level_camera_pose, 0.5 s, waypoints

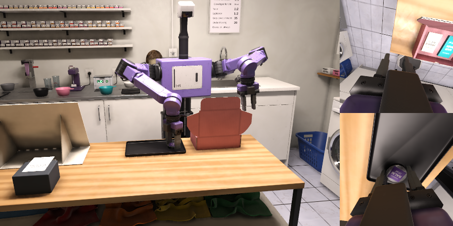R 9 506 1179, 0 100 0, -61 0 80, 54. L 392 352 1279, 12 99 2, -99 12 -12, 38. Base. Camera 1384, 0 28 96, 100 1 0
R502627545500600500439500580054 L598588570512599502401512488038 B500500500

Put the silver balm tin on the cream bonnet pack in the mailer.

R503612546501600499438501578052 L597584565504600500405503531038
